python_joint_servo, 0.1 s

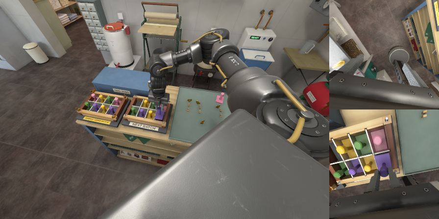R joints 87 39 -108 100 -71 -6 19, 502 -291 1007, 0 1 -100, -75 -66 0, 24. L joints -15 134 20 108 -74 40 127, 414 480 1359, 0 0 -100, 0 -100 0, 110. Torso joints 915. Base. Head -36 53. Camera 110 -44 1603, 49 -36 -80, -59 -81 0
right.servo_j([1.510, 0.682, -1.881, 1.748, -1.231, -0.103, 0.337])
right.gripper.move(0.024)
left.servo_j([-0.258, 2.341, 0.346, 1.876, -1.299, 0.696, 2.216])
left.gripper.move(0.110)
torso.move(0.915)
base.move(0.000, 0.000, 0.000)
head.move(-0.631, 0.921)

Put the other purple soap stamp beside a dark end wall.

right.servo_j([1.501, 0.682, -1.882, 1.740, -1.223, -0.108, 0.329])
right.gripper.move(0.018)
left.servo_j([-0.257, 2.342, 0.348, 1.878, -1.299, 0.696, 2.218])
